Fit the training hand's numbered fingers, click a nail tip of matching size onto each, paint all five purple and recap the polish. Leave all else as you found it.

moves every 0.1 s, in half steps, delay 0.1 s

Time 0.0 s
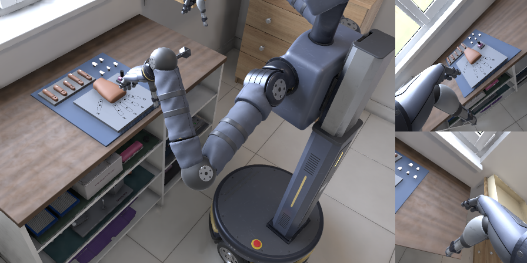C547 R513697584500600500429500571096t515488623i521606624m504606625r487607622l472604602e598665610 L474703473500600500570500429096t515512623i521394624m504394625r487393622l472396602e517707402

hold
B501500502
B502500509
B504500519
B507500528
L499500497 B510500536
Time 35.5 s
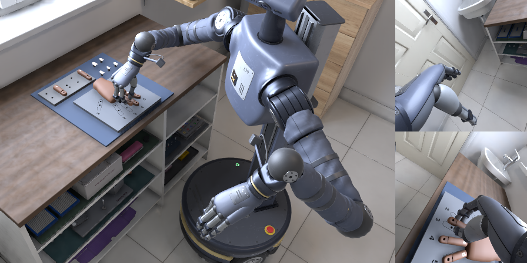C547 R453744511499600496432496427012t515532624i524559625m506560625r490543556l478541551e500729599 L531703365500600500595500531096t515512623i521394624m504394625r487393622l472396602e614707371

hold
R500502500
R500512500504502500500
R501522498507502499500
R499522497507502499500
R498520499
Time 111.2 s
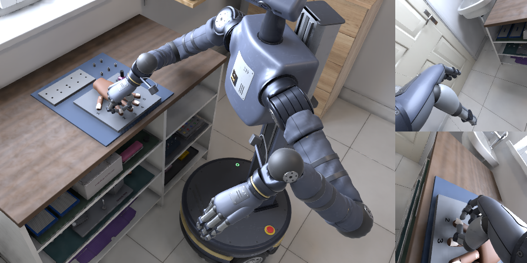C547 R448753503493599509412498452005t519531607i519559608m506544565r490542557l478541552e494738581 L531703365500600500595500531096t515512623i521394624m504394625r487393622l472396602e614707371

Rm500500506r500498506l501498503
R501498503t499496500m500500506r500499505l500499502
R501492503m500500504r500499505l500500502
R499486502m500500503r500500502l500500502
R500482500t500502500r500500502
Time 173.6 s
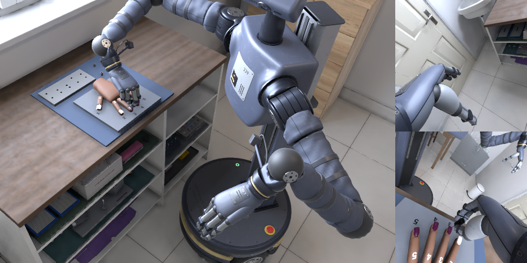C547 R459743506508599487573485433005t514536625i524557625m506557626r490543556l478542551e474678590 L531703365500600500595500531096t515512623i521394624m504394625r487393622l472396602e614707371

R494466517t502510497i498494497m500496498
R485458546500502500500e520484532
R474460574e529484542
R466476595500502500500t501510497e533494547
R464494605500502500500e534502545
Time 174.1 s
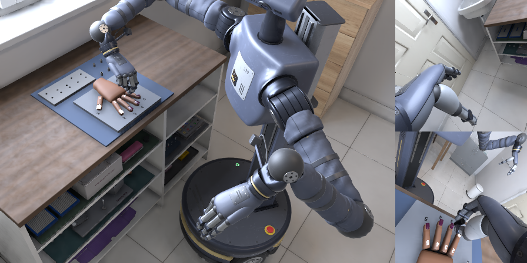C547 R455734517508599486572485432006t515536625i523557625m506557626r490543556l478542551e478675596 L531703365500600500595500531096t515512623i521394624m504394625r487393622l472396602e614707371

R463500606500502500500t501512496i499492497m500495498e532504539
R462502604500502500500t501514496m500494498e529508533
R464504600500502500500t501515495i498491497e520506523
R468508591
R481508555503502499500t502514495m500494497
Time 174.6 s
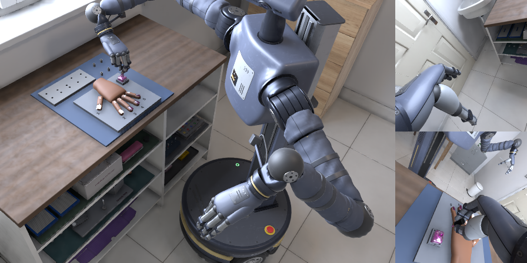C547 R445734546508599485570484431005t514537625i524557625m506557626r490543556l478542551e486677607 L531703365500600500595500531096t515512623i521394624m504394625r487393622l472396602e614707371

R494508517
R500504500502500501500t502512496i499492497
Rt501510497i499494498m500496498
R501500498
hold
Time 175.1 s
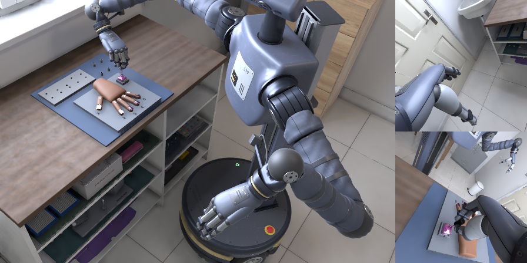C547 R444735551507599486570485430006t515536625i524557625m507557626r490543556l478542551e487678608 L531703365500600500595500531096t515512623i521394624m504394625r487393622l472396602e614707371

hold
R498504499496500498500
R498508499493500497500
R499514502
R501518503498500499500
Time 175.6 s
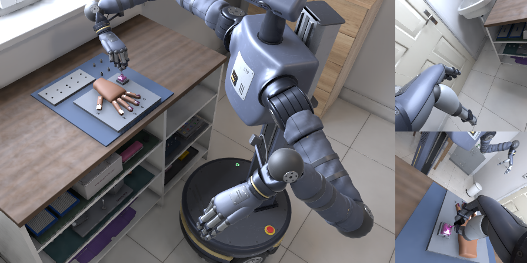C547 R444737550509598483570482431006t515536625i524557625m507557626r490543556l478542551e487678607 L531703365500600500595500531096t515512623i521394624m504394625r487393622l472396602e614707371

R500520500
R501520498
R500520500
R500516500
R500510500
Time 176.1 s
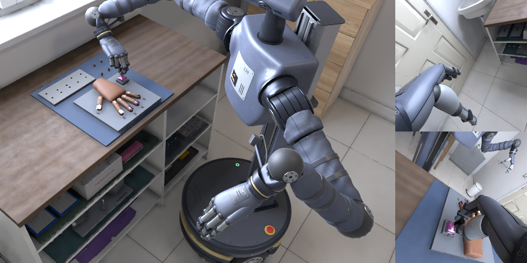C547 R444742550509598483570481431006t515536625i524557625m507557626r490543556l478542551e487680607 L531703365500600500595500531096t515512623i521394624m504394625r487393622l472396602e614707371

hold
hold
R500498500
R500490500
R500482500
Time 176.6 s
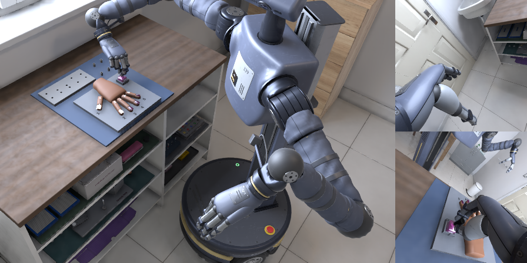C547 R444743550509598483570481431006t515536625i524557625m507557626r490543556l478542551e486681607 L531703365500600500595500531096t515512623i521394624m504394625r487393622l472396602e614707371

R500476500
R502474501
R500476500
R499480497
R501484485498502499500e499488497
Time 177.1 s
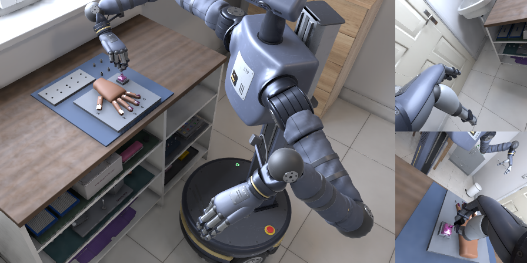C547 R444737550509598483570482431006t515536625i524557625m507557626r490543556l478542551e487679608 L531703365500600500595500531096t515512623i521394624m504394625r487393622l472396602e614707371

R505488467498504499500
R507490439500508500500
R507494415500510500500
R508496402500512500500
R508498398500514500500t501512497i499493498m500495498e476490471
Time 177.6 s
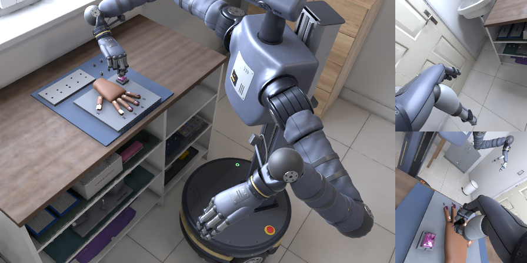C547 R445734532508598482564481426006t515536625i524557625m507557626r490543556l478542551e483678603 L531703365500600500595500531096t515512623i521394624m504394625r487393622l472396602e614707371

R508500398499514502500t502513496m500494498e472486465
R510502399499512502500t502515495i498492497m499494497
R509510405498510499500m499493497
R507520419498510499500
R504524453
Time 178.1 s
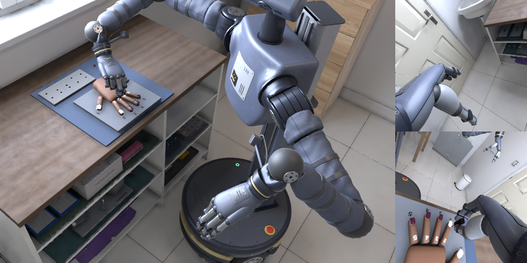C547 R447735508506598481556481420005t515537625i524557625m506557626r490543556l478542551e477676595 L531703365500600500595500531096t515512623i521394624m504394625r487393622l472396602e614707371

R502522486499504502500
R500512500t501512496m500495498
Rt501509497i499493498m500496498
hold
Rt501510497
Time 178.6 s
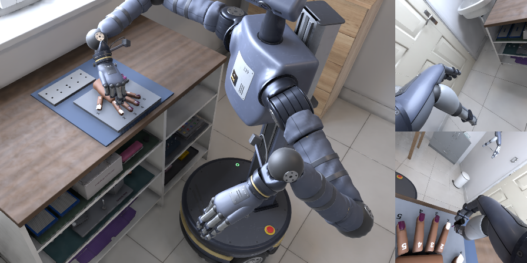C547 R448739504505598481554481418006t515536625i524557625m506557626r490543556l478542551e475678592 L531703365500600500595500531096t515512623i521394624m504394625r487393622l472396602e614707371

Ri498494498
R501502503
R503510504501500498500
R505516503504500495500e496500494
R504514502e496498494
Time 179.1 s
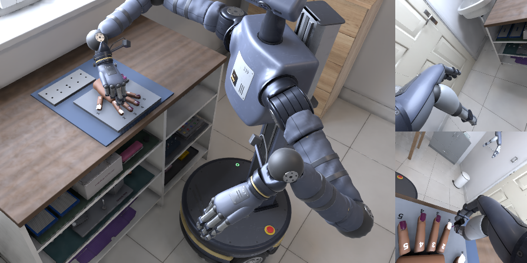C547 R448741504506598482554481418006t515536625i523557625m506557626r490543556l478542551e475679592 L531703365500600500595500531096t515512623i521394624m504394625r487393622l472396602e614707371

R502510501e499496497
R499506502e500502500
R496500503e500502500
R500500500
R504500495
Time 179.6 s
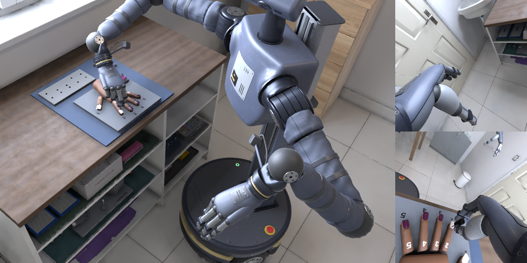C547 R448742505507598483554482418006t515536625i523557625m506557626r490543556l478542551e474678591 L531703365500600500595500531096t515512623i521394624m504394625r487393622l472396602e614707371

R509500491
R510500487
R511500485
R510502487
R507502490
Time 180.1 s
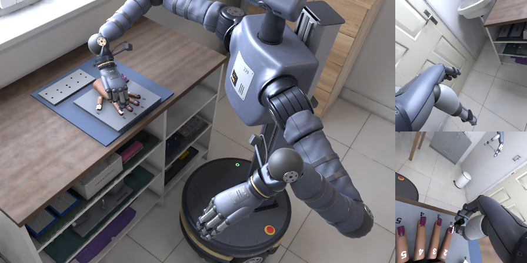C547 R451742502507598483554482418006t515536625i523557625m506557626r490543556l478542551e474678590 L531703365500600500595500531096t515512623i521394624m504394625r487393622l472396602e614707371

R503500493
R497492501
R489484510
R482482516
R483488518
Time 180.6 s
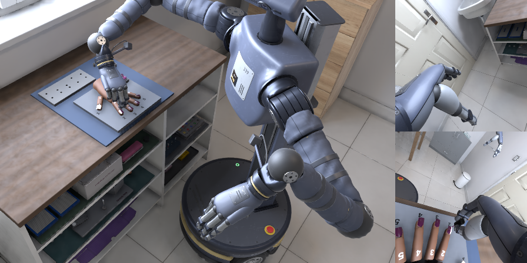C547 R450740502507598483554482418006t515536625i523557625m506557626r490543556l478542551e474678590 L531703365500600500595500531096t515512623i521394624m504394625r487393622l472396602e614707371

R488494512
hold
hold
hold
R500510500501500498500
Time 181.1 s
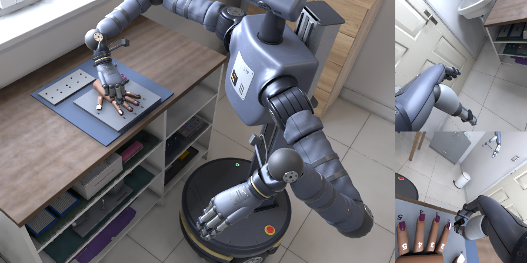C547 R448739504507598483554482418006t515536625i523557625m506557626r490543556l478542551e474678591 L531703365500600500595500531096t515512623i521394624m504394625r487393622l472396602e614707371

R502518501
R500516500e496500494
R500508500
R499504502
hold
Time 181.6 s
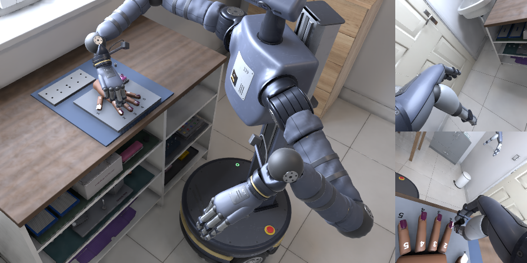C547 R448742504508598483554482418006t515536625i523557625m506557626r490543556l478542551e474678590 L531703365500600500595500531096t515512623i521394624m504394625r487393622l472396602e614707371

R500500500
R504500495
R507498490
R510500487
R511502485
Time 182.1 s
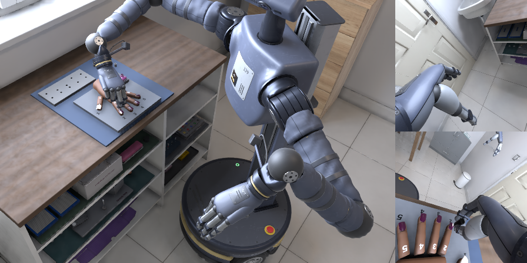C547 R449742503508598483554482418006t515536625i523557625m506557626r490543556l478542551e474678590 L531703365500600500595500531096t515512623i521394624m504394625r487393622l472396602e614707371

R510502487
R509502491
R505498494m500497499
R502486501500498500500
R499472511500494500500
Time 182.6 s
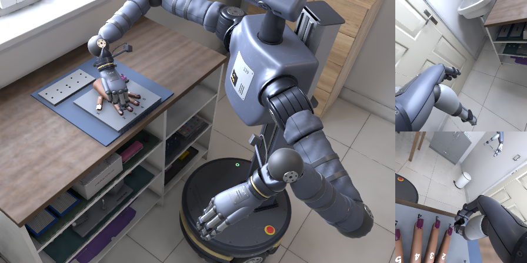C547 R451742500508598483554482418006t514536625i523557625m506557626r490543556l478542551e473679589 L531703365500600500595500531096t515512623i521394624m504394625r487393622l472396602e614707371

R495460535500492500500
R490456559500492500500e518482528
R489470581500492500500e526484539
R487490593501490498500
R487500598501490498500t501513496i499493497m500496498
